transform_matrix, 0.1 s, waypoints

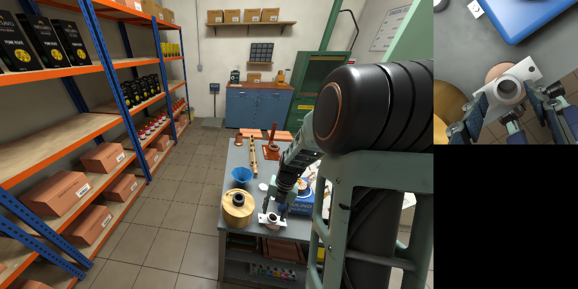R 414 -10 876, -1 -1 -100, -27 -96 1, 58. Base. Head 12 33. Camera 7 154 1466, 82 18 -55, 22 -98 0
matrix: 0.964 -0.267 -0.010 0.414 -0.267 -0.964 -0.005 -0.010 -0.008 0.008 -1.000 0.876; gripper: 0.058
base: 0.000 0.000 0.000
head: 0.217 0.580

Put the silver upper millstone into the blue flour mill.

matrix: 0.960 -0.279 -0.011 0.413 -0.279 -0.960 -0.001 -0.012 -0.011 0.004 -1.000 0.852
